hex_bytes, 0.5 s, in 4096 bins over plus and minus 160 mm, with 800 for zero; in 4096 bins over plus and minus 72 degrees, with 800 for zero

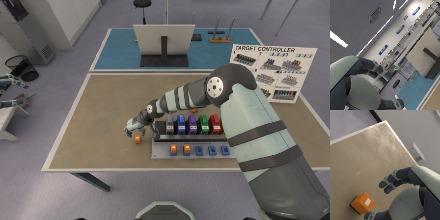R -128 603 319, 0 100 1, -100 0 0, 44, tips 12 11 105, 20 67 105, 5 68 105, -8 33 56. L -416 311 295, 22 76 61, -27 65 -71, 34, tips 13 -16 104, 20 -63 105, 5 -63 105, -8 -34 55. Base. Head 0 53. Camera 1494, 0 80 61, 100 0 0

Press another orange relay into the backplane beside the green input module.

81681599F8047F97EB9987FE8508008037BC8008017BF80180080080080080080080080080091F800800800800800800800800800800800800800800800800800
